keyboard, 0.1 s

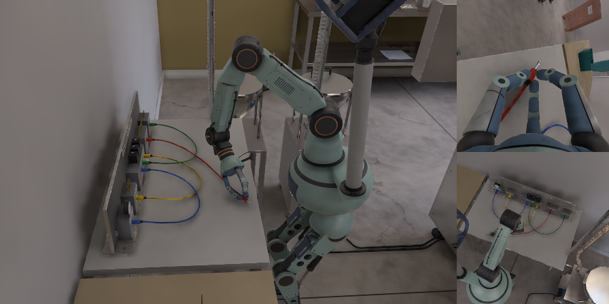R 74 963 1132, 39 54 -74, -64 -42 -64, 13, tips 0 -13 149, 13 8 146, -11 9 150. Base. Camera 1856, 1 57 82, 100 -2 0

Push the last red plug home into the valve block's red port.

> a1 r6 w3 e2 x13
